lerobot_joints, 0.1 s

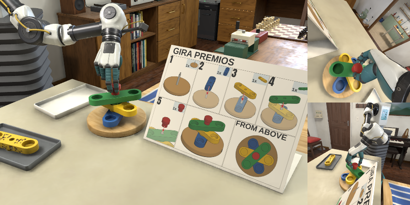R joints 38 25 63 -17 -98 83, 496 -542 135, 0 0 -100, -18 -98 0, 30, tips 15 25 124, 24 69 125, 6 70 125, -10 43 56, -22 41 51. Torso joints 378. Base. Camera 531 -1498 544, 8 89 -44, 100 -9 0
{"j1.pos": 37.7, "j2.pos": 24.6, "j3.pos": 62.7, "j4.pos": -17.4, "j5.pos": -98.2, "j6.pos": 82.7, "grip.pos": 31, "thumb_x.pos": 15.3, "thumb_y.pos": 24.6, "thumb_z.pos": 124.4, "index_x.pos": 24.3, "index_y.pos": 69.1, "index_z.pos": 125.2, "middle_x.pos": 6.3, "middle_y.pos": 70.1, "middle_z.pos": 125.1, "ring_x.pos": -10.1, "ring_y.pos": 42.9, "ring_z.pos": 55.7, "little_x.pos": -21.8, "little_y.pos": 41.4, "little_z.pos": 50.8, "t1.pos": 377.6, "forward.pos": 0.0, "left.pos": 0.0, "turn_left.pos": 0.0}

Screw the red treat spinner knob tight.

{"j1.pos": 38.2, "j2.pos": 24.4, "j3.pos": 61.8, "j4.pos": -18.1, "j5.pos": -99.0, "j6.pos": 84.3, "grip.pos": 16, "thumb_x.pos": 16.8, "thumb_y.pos": 37.0, "thumb_z.pos": 120.9, "index_x.pos": 22.8, "index_y.pos": 63.6, "index_z.pos": 123.7, "middle_x.pos": 6.3, "middle_y.pos": 63.5, "middle_z.pos": 123.1, "ring_x.pos": -10.2, "ring_y.pos": 43.3, "ring_z.pos": 55.4, "little_x.pos": -21.4, "little_y.pos": 41.4, "little_z.pos": 50.8, "t1.pos": 377.6, "forward.pos": 0.0, "left.pos": 0.0, "turn_left.pos": 0.0}
